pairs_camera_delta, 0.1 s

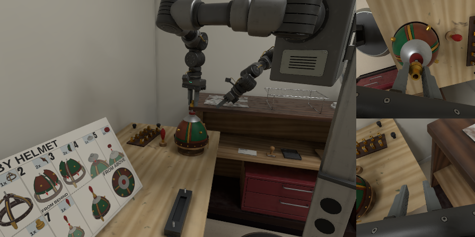R 243 -77 1260, -62 56 55, 49 -28 83, 29. L 73 -74 1039, -2 94 33, -71 -25 66, 25. Base. Camera 524, 1 -94 -33

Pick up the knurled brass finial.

R: position x=+0 y=+0 z=+0 | L: position x=-1 y=+8 z=+3 rotation rx=+0.0 ry=-0.5 rz=-0.2 grip=-12 | base forward=+0 left=+0 turn_left=+0.0
